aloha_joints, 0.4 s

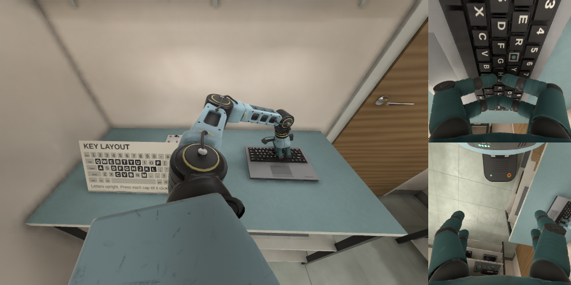R joints 144 19 -90 95 144 -101 -8, 285 -6 1236, 0 0 -100, 0 100 0, 112, tips 19 -66 131, 19 66 131, -19 66 131, -19 -66 131. L joints 76 74 -93 75 -85 58 74, 521 501 827, 27 -7 -96, 26 97 0, 5, tips 19 10 110, 19 -11 110, -19 -6 107, -19 6 107. Torso joints 668. Base. Head 77 42. Camera 71 84 1374, 16 72 -68, 98 -22 0
[1.321, 1.290, -1.618, 1.303, -1.480, 1.004, 1.291, 0.05, 0.019, 0.010, 0.110, 0.019, -0.011, 0.110, -0.019, -0.006, 0.107, -0.019, 0.006, 0.107, 2.520, 0.325, -1.564, 1.655, 2.508, -1.770, -0.137, 1.00, 0.019, -0.066, 0.131, 0.019, 0.066, 0.131, -0.019, 0.066, 0.131, -0.019, -0.066, 0.131, 0.668, 0.000, 0.000, 0.000, 1.350, 0.740]

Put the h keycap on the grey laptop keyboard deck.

[1.316, 1.289, -1.620, 1.304, -1.482, 0.998, 1.294, 0.12, 0.019, 0.015, 0.110, 0.019, -0.016, 0.110, -0.019, -0.011, 0.108, -0.019, 0.011, 0.108, 2.520, 0.325, -1.564, 1.655, 2.508, -1.770, -0.137, 1.00, 0.019, -0.066, 0.131, 0.019, 0.066, 0.131, -0.019, 0.066, 0.131, -0.019, -0.066, 0.131, 0.668, 0.000, 0.000, 0.000, 1.348, 0.740]
